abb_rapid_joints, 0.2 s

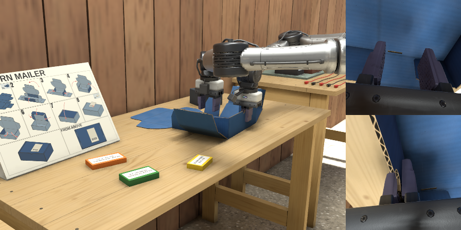R joints 87 15 -105 98 84 -75 -3, 472 10 45, 1 0 -100, 100 -4 1, 3. L joints 87 23 -96 81 88 -82 -33, 592 96 91, 0 0 -100, -100 3 0, 48. Torso joints 255. Camera -55 1379 451, 51 -82 -26, -85 -53 0
T_ROB_R: MoveAbsJ [86.7,14.6,-104.6,97.8,84.2,-75.1,-3.4], vmax, fine, tool0;
T_ROB_R: g_MoveTo 2.6;
T_ROB_L: MoveAbsJ [86.6,23.3,-96.1,81.4,87.8,-82.1,-33.1], vmax, fine, tool0;
T_ROB_L: g_MoveTo 48.0;
Set_torso [255.5];

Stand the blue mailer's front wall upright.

T_ROB_R: MoveAbsJ [86.5,14.5,-104.5,97.5,84.7,-75.2,-3.6], vmax, fine, tool0;
T_ROB_R: g_MoveTo 0.2;
T_ROB_L: MoveAbsJ [87.2,23.1,-94.8,74.1,88.9,-83.4,-40.9], vmax, fine, tool0;
T_ROB_L: g_MoveTo 88.0;
